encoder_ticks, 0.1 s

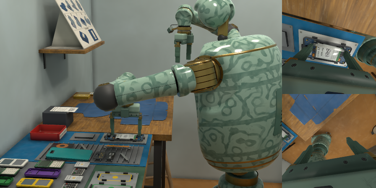R joints 132 61 -88 120 -113 135 -167, 393 -267 293, 0 0 -100, 0 -100 0, 110. L joints 86 37 -86 112 110 -108 45, 455 137 26, 0 -1 -100, -90 -44 0, 101. Torso joints 242. Base. Camera -394 1418 548, 51 -83 -23, -85 -52 1
3551,2740,1046,3414,765,3584,151,110,3028,2475,1065,3328,3303,822,2565,101,242,0,0,2048

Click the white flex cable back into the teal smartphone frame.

3551,2738,1045,3412,765,3584,149,110,3017,2472,1064,3320,3290,829,2557,92,242,0,0,2048
